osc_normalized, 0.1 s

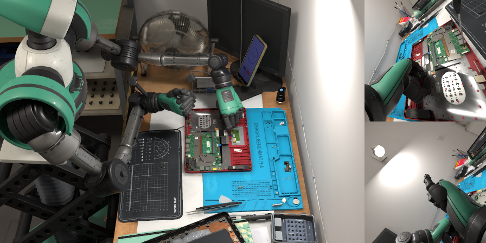R 465 81 214, 89 29 34, 27 -96 11, 0, tips 54 100 77, 23 46 56, 5 44 53, -13 42 47, -29 40 44. L 547 112 10, 1 -1 -100, -26 96 -2, 1, tips 18 -35 107, 18 -59 108, 6 -43 74, -10 -40 66, -22 -39 60. Base. Camera 439 -1183 1246, -2 73 -68, 100 -3 -6

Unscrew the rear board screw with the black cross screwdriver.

[-0.012, 0.020, 0.006, -0.003, -0.011, 0.107, 1.00, 0.000, 0.000, 0.000, 0.000, 0.000, 0.000, 0.000, 0.000, 0.000, 0.000, 0.000, 0.000, 0.000, 0.005, -0.006, 0.000, 0.000, 0.000, 0.000, 0.000, 0.000, 0.97, 0.000, 0.000, 0.000, 0.000, 0.000, 0.000, 0.000, 0.000, 0.000, 0.000, 0.000, 0.000, 0.000, 0.000, 0.000, 0.000, 0.000, 0.000]
